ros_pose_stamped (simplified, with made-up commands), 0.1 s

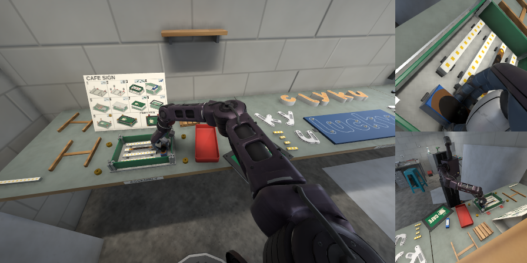R 588 -99 846, -8 -22 -97, 32 92 -23, 23, tips 13 21 104, 19 56 105, 5 56 104, -8 34 48, -18 34 44. Base. Head -28 42. Camera 125 -41 1350, 66 -34 -67, -47 -89 0
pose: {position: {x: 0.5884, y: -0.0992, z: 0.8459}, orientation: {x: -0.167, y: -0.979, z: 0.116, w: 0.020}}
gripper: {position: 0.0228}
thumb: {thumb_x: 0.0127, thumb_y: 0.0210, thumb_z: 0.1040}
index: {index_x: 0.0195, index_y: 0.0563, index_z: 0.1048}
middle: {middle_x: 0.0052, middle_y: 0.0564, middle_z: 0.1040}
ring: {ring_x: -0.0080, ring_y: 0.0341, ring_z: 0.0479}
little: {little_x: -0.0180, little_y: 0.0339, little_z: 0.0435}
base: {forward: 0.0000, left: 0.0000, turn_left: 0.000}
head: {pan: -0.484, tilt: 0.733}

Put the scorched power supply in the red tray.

pose: {position: {x: 0.5886, y: -0.0975, z: 0.8482}, orientation: {x: -0.167, y: -0.978, z: 0.127, w: 0.021}}
gripper: {position: 0.0079}
thumb: {thumb_x: 0.0155, thumb_y: 0.0489, thumb_z: 0.0937}
index: {index_x: 0.0177, index_y: 0.0435, index_z: 0.1007}
middle: {middle_x: 0.0050, middle_y: 0.0456, middle_z: 0.1000}
ring: {ring_x: -0.0080, ring_y: 0.0344, ring_z: 0.0473}
little: {little_x: -0.0178, little_y: 0.0341, little_z: 0.0434}
